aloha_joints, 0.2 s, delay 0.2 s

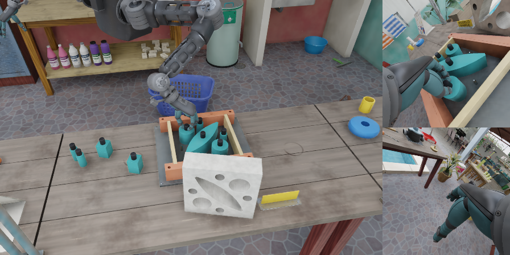R joints 10 139 -45 124 -35 10 157, 389 -514 1064, 0 0 -100, 100 0 0, 96, tips 15 -12 123, 21 106 124, 4 106 125, -13 107 122. L joints 73 122 -102 122 54 -87 134, 162 660 937, 0 0 -100, 58 -82 0, 13, tips 15 -32 124, 24 -60 125, 6 -61 125, -10 -43 56. Torso joints 387. Base. Camera 762 1329 1721, -51 -55 -66, -72 70 -2
[1.276, 2.125, -1.785, 2.126, 0.944, -1.520, 2.336, 0.14, 0.015, -0.032, 0.124, 0.024, -0.060, 0.125, 0.006, -0.061, 0.125, -0.010, -0.043, 0.056, 0.170, 2.418, -0.780, 2.163, -0.606, 0.170, 2.734, 1.00, 0.015, -0.012, 0.123, 0.021, 0.106, 0.124, 0.004, 0.106, 0.125, -0.013, 0.107, 0.122, 0.387, 0.000, 0.000, 0.000]

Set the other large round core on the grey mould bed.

[1.276, 2.127, -1.782, 2.128, 0.945, -1.522, 2.335, 0.31, 0.015, -0.021, 0.125, 0.024, -0.072, 0.126, 0.006, -0.073, 0.125, -0.010, -0.042, 0.058, 0.170, 2.418, -0.780, 2.163, -0.605, 0.170, 2.734, 1.00, 0.015, -0.012, 0.123, 0.021, 0.106, 0.124, 0.004, 0.106, 0.125, -0.013, 0.107, 0.122, 0.387, 0.000, 0.000, 0.000]
